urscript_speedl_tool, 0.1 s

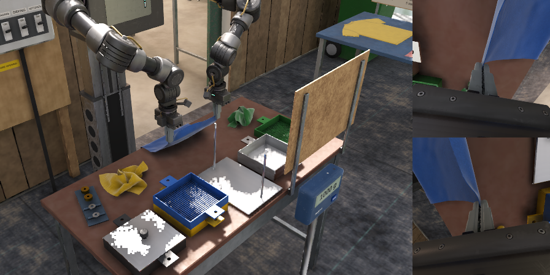R -136 931 1400, 0 100 1, 72 0 -70, 2. L 52 938 1592, 0 100 0, -72 0 70, 2. Base. Camera 1049, 0 55 83, 100 -1 0

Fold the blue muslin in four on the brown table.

speedl(in_tool([0.000, 0.040, 0.010, 0.00, 0.00, 0.00]), a=5) # right
rq_move(255) # right
speedl(in_tool([0.010, -0.030, 0.010, 0.00, 0.00, 0.00]), a=5) # left
rq_move(254) # left
set_base([0.000, 0.000, 0.00])
